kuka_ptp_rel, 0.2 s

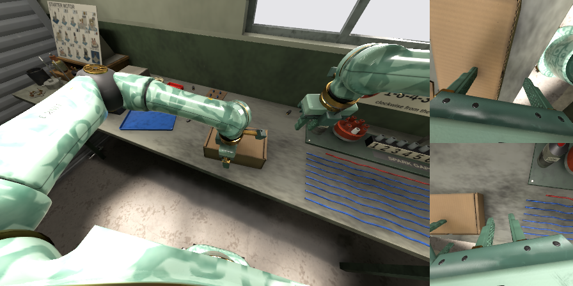R joints 119 42 -111 107 113 -83 78, 533 -192 188, 27 4 -96, 17 -99 1, 30. L joints 96 18 -102 105 99 -92 24, 461 28 74, 21 -2 -98, -98 6 -21, 97. Torso joints 301. Base. Camera 154 16 510, 61 13 -78, 22 -98 0

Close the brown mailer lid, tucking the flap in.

R: PTP_REL {A1 0.08, A2 0.04, A3 -0.01, A4 0.18, A5 -0.02, A6 -0.03, A7 0.15}
L: PTP_REL {A1 2.99, A2 1.61, A3 0.81, A4 2.35, A5 3.05, A6 -1.38, A7 0.51}
L: GRIP(56.6)
